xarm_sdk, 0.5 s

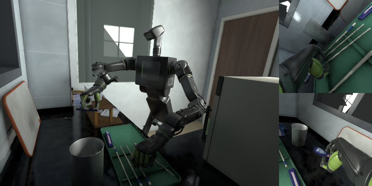R 646 12 963, 31 31 -90, 95 -2 32, 8, tips 18 30 107, 18 62 108, 6 45 62, -11 42 56, -22 41 51. L 647 326 819, 32 7 -95, -84 47 -25, 7, tips 17 -31 106, 18 -63 108, 6 -43 75, -10 -40 66, -22 -39 60. Base. Camera 1029 553 1214, -80 -55 -23, -58 81 7
right.set_servo_cartesian([645.7, 11.9, 962.6, 160.7, -17.2, 94.9])
right.set_gripper_position(73)
right.move_thumb(18.0, 30.2, 106.8)
right.move_index(18.0, 62.1, 108.2)
right.move_middle(6.2, 44.8, 62.5)
right.move_ring(-10.5, 42.4, 56.1)
right.move_little(-22.0, 41.4, 51.0)
left.set_servo_cartesian([647.2, 326.0, 819.3, -165.2, 12.1, -116.1])
left.set_gripper_position(61)
left.move_thumb(17.4, -31.2, 106.5)
left.move_index(18.2, -62.6, 107.8)
left.move_middle(6.2, -43.5, 74.5)
left.move_ring(-9.9, -40.1, 66.1)
left.move_little(-21.5, -39.1, 59.8)
base.move(0.0, 0.0, 0.0)

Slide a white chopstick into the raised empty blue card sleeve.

right.set_gripper_position(0)
right.move_thumb(17.0, 36.2, 103.8)
right.move_index(19.0, 56.1, 105.3)
right.move_middle(6.2, 44.3, 62.7)
right.move_ring(-10.3, 42.3, 56.1)
right.move_little(-21.6, 41.4, 51.0)
left.set_servo_cartesian([647.6, 325.2, 808.5, -165.3, 12.1, -116.1])
left.set_gripper_position(62)
left.move_thumb(17.4, -30.6, 106.4)
left.move_index(18.0, -62.5, 107.2)
left.move_middle(6.2, -43.3, 74.8)
left.move_ring(-9.9, -40.1, 66.8)
left.move_little(-21.2, -39.1, 60.2)
base.move(0.0, 0.2, 0.0)
